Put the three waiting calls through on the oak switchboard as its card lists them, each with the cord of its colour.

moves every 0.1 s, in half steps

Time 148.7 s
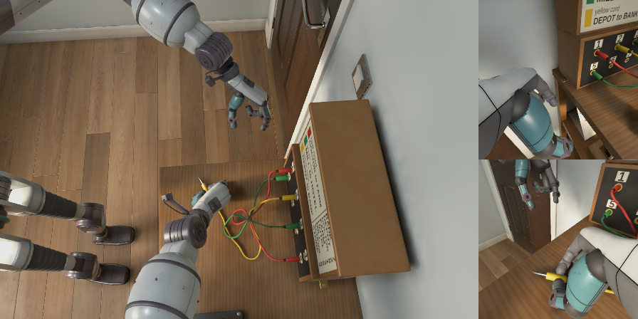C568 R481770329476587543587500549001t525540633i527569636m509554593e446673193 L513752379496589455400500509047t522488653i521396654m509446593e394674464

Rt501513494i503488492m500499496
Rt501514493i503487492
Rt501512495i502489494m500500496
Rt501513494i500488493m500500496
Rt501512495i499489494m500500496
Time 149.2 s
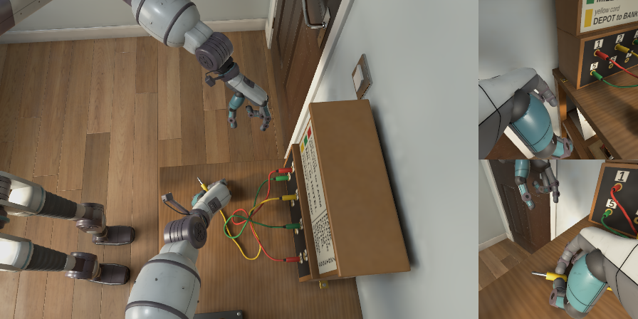C568 R481771329476587543587500549000t524541632i528568635m509554587e446673193 L513752379496589455400500509047t522488653i521396654m509446593e394674464

Rt502513494i502488493m500500496
R500500500t502512494i503489493m500500496
R500494500t502513494i503488493m500500496
R500484500t501511495i501490494m500500497
R498474497500506500500t501507497i498493496m500501497
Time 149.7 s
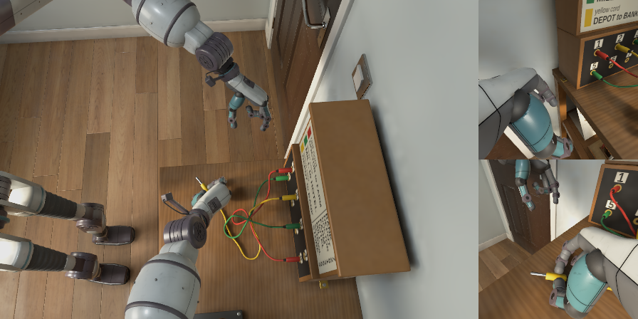C568 R481769328476587543587500549000t524541633i531568635m509554581e446673192 L513752379496589455400500509047t522488653i521396654m509446593e394674464

R495470491500514500500t501505498i497496498
R492466486500524500500m500502498
R492460479500532500500t501506497i501495497
R491458470500536500500t501507497i501493496m500501500
R491464463499536498500t502509496i502492495
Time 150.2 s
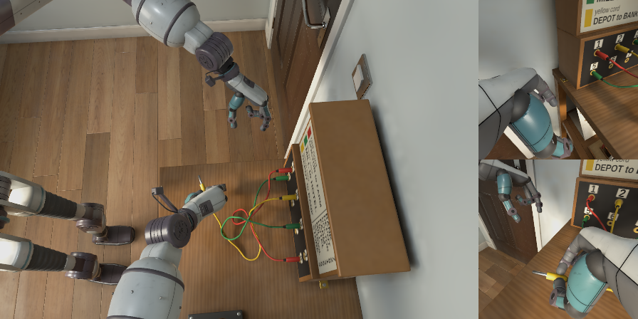C568 R480759324487587547596500527001t524541633i527569635m509556578e438679184 L513752379496589454400500509047t522488653i521396654m509446593e394674464

R493474458499536498500t502510495i502491494
R495480454500538500500t502512495i502489494
R495486449500538500500t502513494i502488493e473516475
R497490450500536500500e476512480
R498494459498530501500t502515494i503486493e482514485
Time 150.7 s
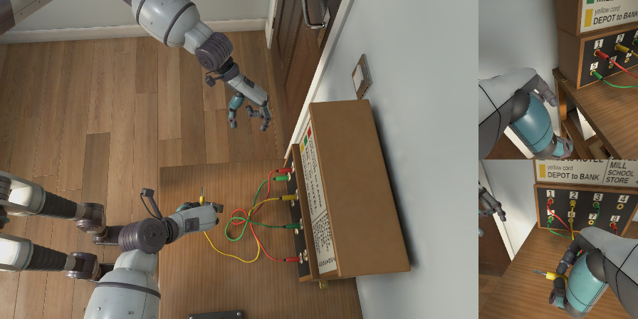C568 R479754311504587548600500493000t525542632i527569635m509556579e429685176 L513752379496589454400500509047t522488653i521396654m509446593e394674464

R499494468498524501500e480524491
R498498478498518501500e496502498 L500502500
R501496483498514501500e530444507
R504494483498514501500t502513493i503487492e557394517
R503498482498514501500t502515492i503486491e564376528
